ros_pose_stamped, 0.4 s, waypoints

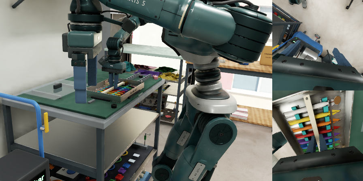R 370 -218 887, 0 1 -100, 92 -39 0, 13. L 360 478 1089, 0 0 -100, 0 100 0, 110. Base. Camera 255 995 1251, 0 -95 -30, -100 -2 4
right_pose: {position: {x: 0.3698, y: -0.2178, z: 0.8870}, orientation: {x: -0.835, y: -0.551, z: -0.003, w: 0.002}}
right_gripper: {position: 0.0127}
left_pose: {position: {x: 0.3600, y: 0.4782, z: 1.0888}, orientation: {x: 0.000, y: -1.000, z: 0.000, w: 0.000}}
left_gripper: {position: 0.1100}
base: {forward: 0.0000, left: 0.0000, turn_left: 0.000}

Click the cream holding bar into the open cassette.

right_pose: {position: {x: 0.3700, y: -0.2177, z: 0.8870}, orientation: {x: -0.834, y: -0.551, z: 0.000, w: 0.001}}
right_gripper: {position: 0.0277}
left_pose: {position: {x: 0.3600, y: 0.4784, z: 1.0890}, orientation: {x: 0.000, y: -1.000, z: 0.000, w: 0.000}}
